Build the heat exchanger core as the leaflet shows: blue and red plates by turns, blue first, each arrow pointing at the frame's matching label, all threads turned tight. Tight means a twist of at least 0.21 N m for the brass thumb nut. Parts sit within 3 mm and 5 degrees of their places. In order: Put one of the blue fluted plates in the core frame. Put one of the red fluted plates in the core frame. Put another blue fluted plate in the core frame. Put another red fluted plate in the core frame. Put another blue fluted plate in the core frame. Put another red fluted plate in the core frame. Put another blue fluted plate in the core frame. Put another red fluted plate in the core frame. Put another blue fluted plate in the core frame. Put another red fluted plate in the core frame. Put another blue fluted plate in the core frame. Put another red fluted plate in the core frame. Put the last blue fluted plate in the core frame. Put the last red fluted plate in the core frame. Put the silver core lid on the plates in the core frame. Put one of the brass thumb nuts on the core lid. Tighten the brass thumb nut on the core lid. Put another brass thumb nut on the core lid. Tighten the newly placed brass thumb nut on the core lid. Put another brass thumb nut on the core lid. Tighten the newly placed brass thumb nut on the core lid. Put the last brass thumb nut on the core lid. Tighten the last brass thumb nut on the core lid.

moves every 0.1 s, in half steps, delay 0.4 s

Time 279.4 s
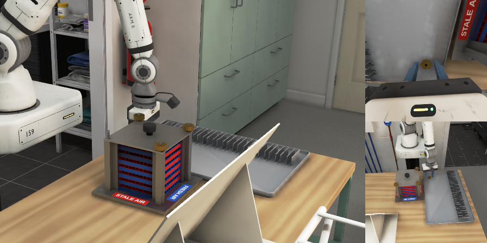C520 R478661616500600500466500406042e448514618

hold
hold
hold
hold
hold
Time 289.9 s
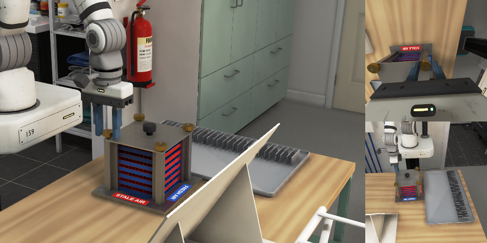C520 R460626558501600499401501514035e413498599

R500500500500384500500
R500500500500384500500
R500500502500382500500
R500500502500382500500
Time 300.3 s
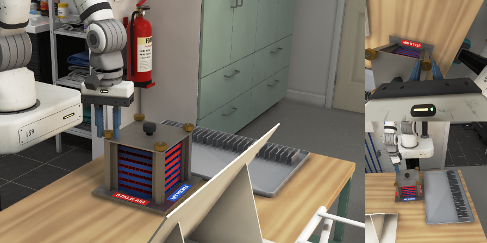C520 R461626558501600500411501546026e413498599

R498500502500616500500
R498500502500608500510
R498500502500566500508
R498500502500514500500
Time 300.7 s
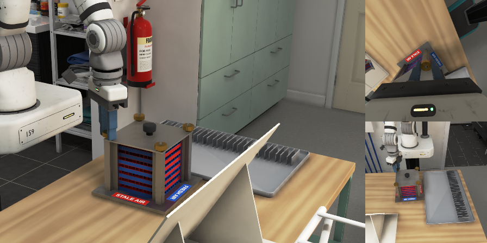C520 R461626558501600499466501594026e413498599

R500500500500454500500
R502500500500410500500
R500500500500386500500
R500500500500382500500
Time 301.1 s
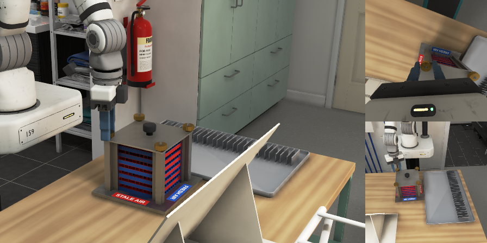C520 R460626558501600499513501599034e413498599

R500500500500382500500
R500500500500384500500
R500500500500384500500
R500500500500382500500
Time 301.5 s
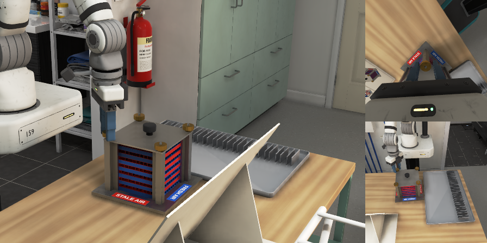C520 R460626558501600499436501576034e413498599

R500500500500382500500
R500500500500382500500
R500500500500384500500
R500498500500384500500
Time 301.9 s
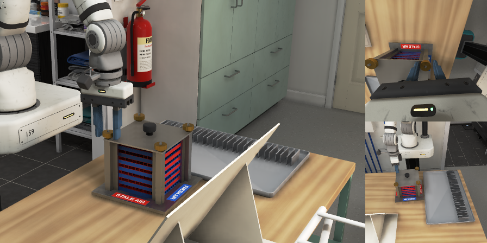C520 R460626558501600500401501514034e413498599

R500498500500382500500
R500500500498382500500
R498500500498384500500
R500500500500384500500
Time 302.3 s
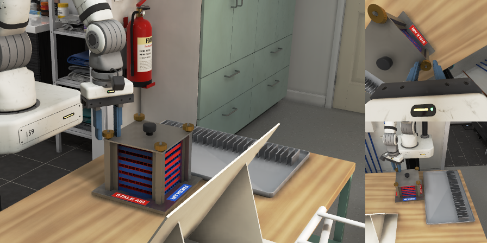C520 R461626558501600500423501436034e413498599

R500500500500382500500
R500500500500382500500
R500500500500382500500
R500498500498384500500
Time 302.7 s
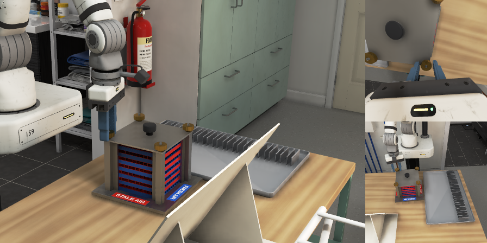C520 R460626558501600500507500400034e413498599

R500500500498384500500
R500500500500384500500
R500500500500382500500
R500500500500382500500
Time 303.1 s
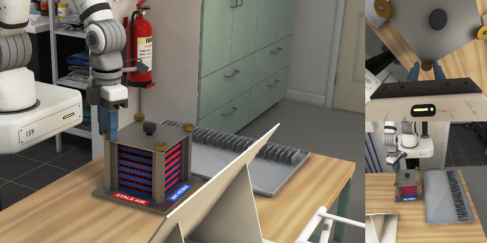C520 R461626558501600499579499438034e413498599

R498500500500382500500
R500500500500392500500
R500500500500430500500
R500498500500472500500
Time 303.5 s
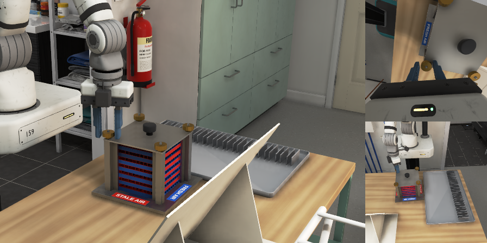C520 R460626558501600500598499518034e413498599

hold
hold
R500500500500504500487
R500500500500514500500
